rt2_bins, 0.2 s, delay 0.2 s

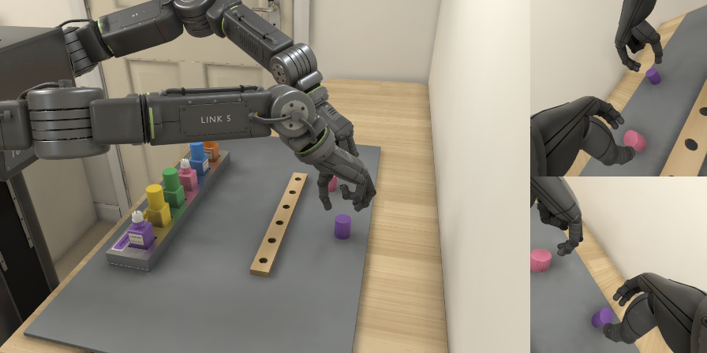R 727 -22 74, -1 0 -100, 94 34 -1, 36, tips 12 15 104, 20 64 105, 5 63 105, -8 34 55, -18 33 50. L 686 123 68, 0 0 -100, -94 34 0, 36, tips 13 -15 105, 20 -63 105, 5 -64 105, -8 -34 55, -18 -33 50. Base. Camera 786 -661 499, -25 83 -51, 96 27 -3

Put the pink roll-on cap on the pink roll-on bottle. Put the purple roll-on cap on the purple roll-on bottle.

0 128 128 128 128 128 128 141 128 128 128 128 128 128 128 128 128 128 128 128 128 128 128 128 128 128 128 128 128 141 128 128 128 128 128 128 128 128 128 128 128 128 128 128 128 128 128 128
